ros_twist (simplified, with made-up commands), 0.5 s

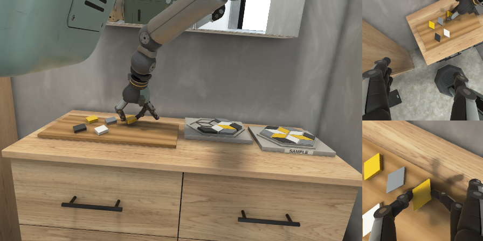R 679 -63 46, 42 22 -88, 50 -87 2, 35, tips 0 -29 145, 23 95 135, 0 24 146, -23 93 137. L 426 265 333, 41 -13 -90, -51 -85 -10, 126, tips 0 76 145, 23 -74 147, 0 -74 147, -23 -74 147. Base. Camera -208 -209 315, 96 -4 -29, -2 -100 7

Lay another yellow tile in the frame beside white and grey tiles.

right_twist: {linear: {x: 0.028, y: -0.184, z: 0.053}, angular: {x: -0.08, y: -0.09, z: -0.03}}
right_gripper: {position: 0.020}
right_thumb: {thumb_x: 0.000, thumb_y: -0.011, thumb_z: 0.004}
right_index: {index_x: 0.000, index_y: -0.005, index_z: 0.001}
right_middle: {middle_x: 0.000, middle_y: 0.012, middle_z: 0.004}
right_ring: {ring_x: 0.000, ring_y: -0.003, ring_z: -0.001}
left_twist: {linear: {x: -0.001, y: -0.001, z: 0.000}, angular: {x: 0.00, y: 0.00, z: 0.00}}
left_gripper: {position: 0.126}
left_thumb: {thumb_x: 0.000, thumb_y: 0.000, thumb_z: 0.000}
left_index: {index_x: 0.000, index_y: 0.000, index_z: 0.000}
left_middle: {middle_x: 0.000, middle_y: 0.000, middle_z: 0.000}
left_ring: {ring_x: 0.000, ring_y: 0.000, ring_z: 0.000}
cmd_vel: {linear: {x: 0.000, y: 0.000}, angular: {z: 0.000}}
